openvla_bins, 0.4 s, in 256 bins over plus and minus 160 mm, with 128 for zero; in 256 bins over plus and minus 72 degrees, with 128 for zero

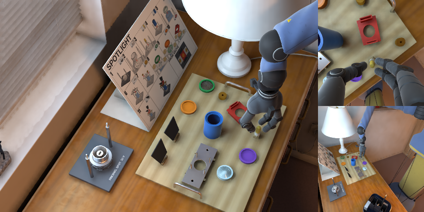R 323 64 1663, 1 58 81, 95 -27 19, 20, tips 0 -22 176, 15 20 178, -15 21 178. Base. Camera 2222, -1 -58 -81

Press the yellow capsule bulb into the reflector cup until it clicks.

128 133 135 128 128 128 33 128 128 128 128 128 128 128 128 128 128 128 128
